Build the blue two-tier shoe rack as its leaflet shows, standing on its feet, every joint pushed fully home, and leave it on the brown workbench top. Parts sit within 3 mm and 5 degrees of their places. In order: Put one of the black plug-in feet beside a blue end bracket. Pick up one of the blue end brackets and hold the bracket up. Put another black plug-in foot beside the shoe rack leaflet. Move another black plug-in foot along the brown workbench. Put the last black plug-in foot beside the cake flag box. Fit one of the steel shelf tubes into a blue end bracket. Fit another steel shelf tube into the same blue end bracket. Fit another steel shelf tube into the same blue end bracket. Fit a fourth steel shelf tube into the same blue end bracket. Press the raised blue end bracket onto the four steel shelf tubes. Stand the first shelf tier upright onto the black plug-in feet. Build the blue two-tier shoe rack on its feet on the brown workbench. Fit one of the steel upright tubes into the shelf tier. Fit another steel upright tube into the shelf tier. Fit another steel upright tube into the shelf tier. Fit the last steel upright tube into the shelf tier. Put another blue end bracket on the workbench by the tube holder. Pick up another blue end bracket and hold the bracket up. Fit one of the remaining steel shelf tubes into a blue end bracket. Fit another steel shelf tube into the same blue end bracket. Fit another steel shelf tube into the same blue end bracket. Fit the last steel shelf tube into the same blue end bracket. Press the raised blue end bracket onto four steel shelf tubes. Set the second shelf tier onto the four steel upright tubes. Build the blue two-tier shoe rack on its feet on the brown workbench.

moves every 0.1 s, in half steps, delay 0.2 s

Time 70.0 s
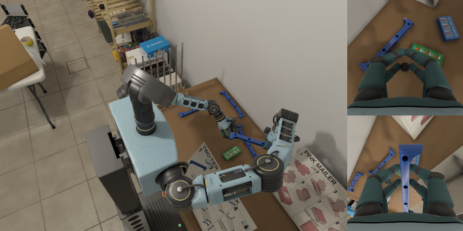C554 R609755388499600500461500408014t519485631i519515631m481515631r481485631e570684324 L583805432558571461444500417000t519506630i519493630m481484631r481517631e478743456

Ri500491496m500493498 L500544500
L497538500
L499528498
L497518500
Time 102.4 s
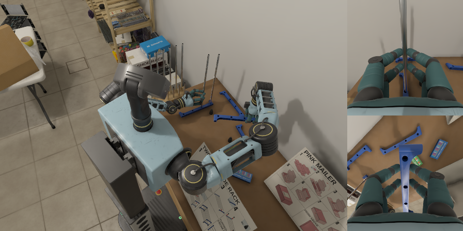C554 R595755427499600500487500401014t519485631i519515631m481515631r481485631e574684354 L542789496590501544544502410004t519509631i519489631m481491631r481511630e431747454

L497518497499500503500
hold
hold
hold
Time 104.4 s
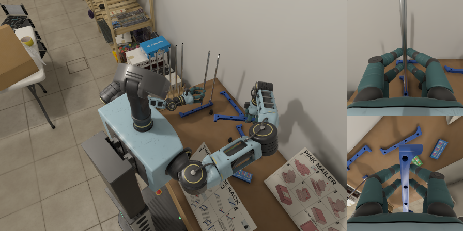C554 R595755427499600500487500401014t519485631i519515631m481515631r481485631e574684354 L541782496590502544544502410004t519509631i519489631m481491631r481511630e425745455

L501512497
L502524499504500498500
L502534499506500498500
L502538499
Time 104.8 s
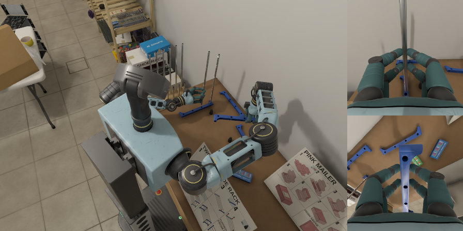C554 R595755427499600500487500401014t519485631i519515631m481515631r481485631e574684354 L541784496590501544544503410004t519509631i519489631m481491631r481511630e427746455

L501540497504500498500
L501534497
L501526497
L499518498
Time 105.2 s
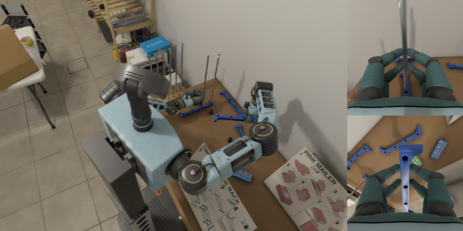C554 R595755427499600500487500401014t519485631i519515631m481515631r481485631e574684354 L542790496590499544544505410004t519509631i519489631m481491631r481511630e431747454

L499510498
hold
L499504498
hold
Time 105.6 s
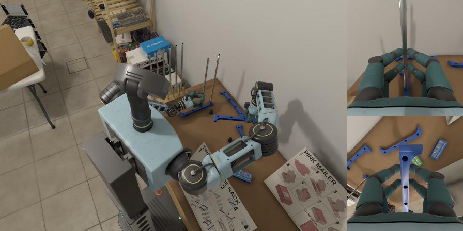C554 R595755427499600500487500401014t519485631i519515631m481515631r481485631e574684354 L542792496590498544544505410004t519509631i519489631m481491631r481511630e433747454

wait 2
Lt500491496i500515494m500515493r500486494
Lt500497499i500505498m500505498r500495498
Lt500501500i500499500m500499500r500501500
Lt500503500i500497500m500497500r500503500
Lt500505500i500495500m500495500r500505500
Lt500510500i500491500m500490500r500510500
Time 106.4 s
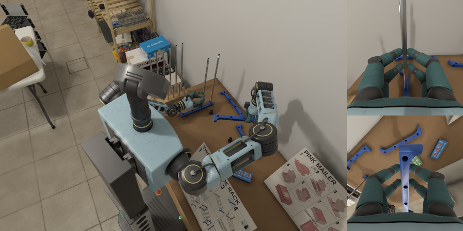C554 R595755427499600500487500401014t519485631i519515631m481515631r481485631e574684355 L542792496590499544544505410009t519512631i519486631m481488631r481513631e433747454

Lt500508500i500494500m500492500r500507500
Lm500495500r500503500
hold
hold
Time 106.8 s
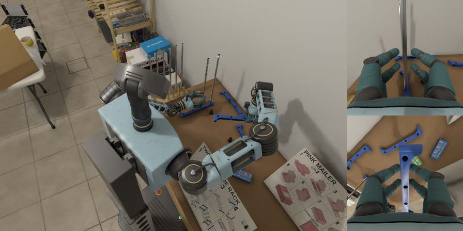C554 R595755427499600500487500401014t519485631i519515631m481515631r481485631e574684354 L542792496590499544544505410024t519520631i519480631m481480631r481520631e433747454

hold
L491498495
L480498489
L462498482
L442498473
L418498466501500497500
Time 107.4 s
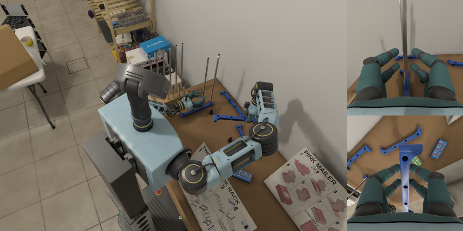C554 R595755427499600500487500401014t519485631i519515631m481515631r481485631e574684354 L538793494590499544544505410025t519521631i519480631m481480631r481520631e431747454

L396498460
L373498459500496496500
L357498461498492496500
L347498468498486494500
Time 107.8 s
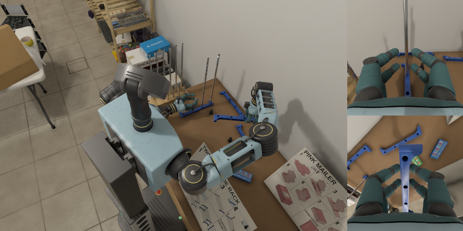C554 R595755427499600500487500401014t519485631i519515631m481515631r481485631e574684354 L521793488589498545545504411025t519521631i519480631m481480631r481520631e417744453

L342496477498480494500
L340496486496474495500
L337496496496468495500
L338498509496460495500
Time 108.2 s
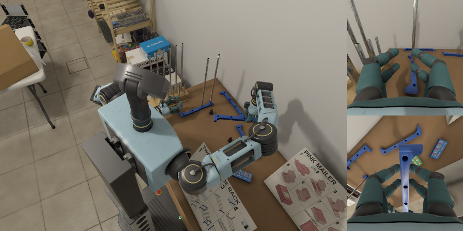C554 R595755427499600500487500401014t519485631i519515631m481515631r481485631e574684355 L495792485584498555555501416025t519521631i519480631m481480631r481520631e401737452

L343498520497454497500
L358500535497452499500
L377500549498454501500
L413502561499462503500
